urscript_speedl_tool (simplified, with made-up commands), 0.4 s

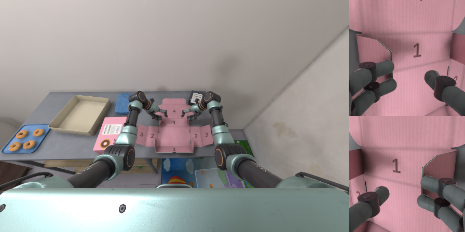R 89 668 462, -53 85 6, 85 53 5, 33, tips 0 -29 145, 12 24 146, -12 19 144. L -76 668 462, 53 85 7, 85 -52 -4, 33, tips 0 29 145, 12 -22 145, -12 -19 144. Base. Head 0 55. Camera 761, 1 82 58, 100 -1 0

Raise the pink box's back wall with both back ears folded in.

right: speedl(in_tool([-0.013, -0.008, 0.082, 0.34, 0.22, -0.15]), a=5)
right: rq_move(170)
right: set_thumb([0.000, 0.000, 0.000])
right: set_index([0.000, 0.004, 0.000])
right: set_middle([0.000, 0.015, 0.003])
left: speedl(in_tool([-0.012, 0.009, 0.082, -0.35, 0.21, 0.14]), a=5)
left: rq_move(170)
left: set_thumb([0.000, 0.000, 0.000])
left: set_index([0.000, -0.003, 0.000])
left: set_middle([0.000, -0.015, 0.002])
set_base([0.000, 0.000, 0.000])
set_head([0.00, 0.00])
